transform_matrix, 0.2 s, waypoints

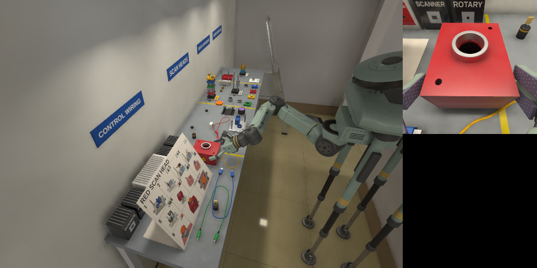R 802 205 904, 82 6 -57, 7 -100 0, 120. Base. Camera 515 1004 1672, 32 -73 -61, -93 -36 -5
matrix: 0.571 0.068 0.818 0.802 0.038 -0.998 0.057 0.205 0.820 -0.002 -0.572 0.904; gripper: 0.120
base: 0.000 0.000 0.000

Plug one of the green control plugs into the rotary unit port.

matrix: 0.569 0.069 0.819 0.787 0.039 -0.998 0.057 0.204 0.821 0.000 -0.571 0.915
